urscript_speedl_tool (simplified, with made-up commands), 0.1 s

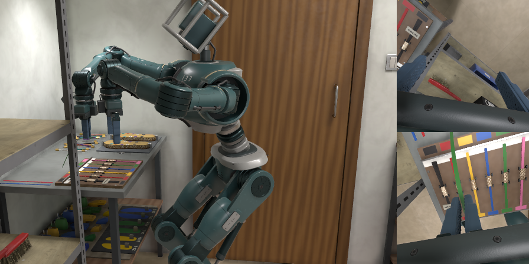R -419 413 1516, 1 100 -1, 14 1 99, 7. L -270 351 1288, 0 100 0, 34 0 -94, 110. Base. Camera 582, 0 26 97, 100 0 0

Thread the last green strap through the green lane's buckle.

right: speedl(in_tool([-0.196, 0.194, 0.007, 0.00, 0.00, 0.00]), a=5)
right: rq_move(238)
left: speedl(in_tool([0.000, 0.000, 0.000, 0.00, 0.00, 0.00]), a=5)
left: rq_move(0)
set_base([0.000, 0.000, 0.00])
